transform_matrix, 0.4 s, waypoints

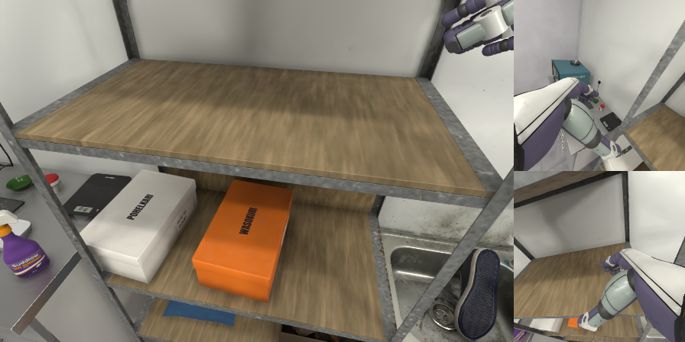R 392 -212 660, 34 69 -64, 86 -50 -8, 93, tips 15 -10 122, 21 103 119, 4 105 123, -13 105 119, -28 101 98. L 388 433 660, 69 -36 -63, -49 -87 -4, 93, tips 15 10 122, 21 -103 119, 4 -105 123, -13 -106 119, -28 -101 98. Camera 113 -5 720, 78 -5 -62, -6 -100 0
right matrix: 0.375 0.863 0.338 0.392 0.520 -0.498 0.694 -0.212 0.768 -0.085 -0.635 0.660; gripper: 0.093; thumb: 0.015 -0.010 0.122; index: 0.021 0.103 0.119; middle: 0.004 0.105 0.123; ring: -0.013 0.105 0.119; little: -0.028 0.101 0.098
left matrix: 0.532 -0.488 0.692 0.388 -0.330 -0.872 -0.361 0.433 0.780 -0.036 -0.625 0.660; gripper: 0.093; thumb: 0.015 0.010 0.122; index: 0.021 -0.103 0.119; middle: 0.004 -0.105 0.123; ring: -0.013 -0.106 0.119; little: -0.028 -0.101 0.098

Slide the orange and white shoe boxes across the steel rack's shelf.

right matrix: 0.657 0.734 0.172 0.361 0.324 -0.480 0.815 -0.186 0.681 -0.480 -0.553 0.632
left matrix: 0.542 -0.503 0.673 0.403 -0.319 -0.864 -0.389 0.425 0.777 -0.004 -0.629 0.620
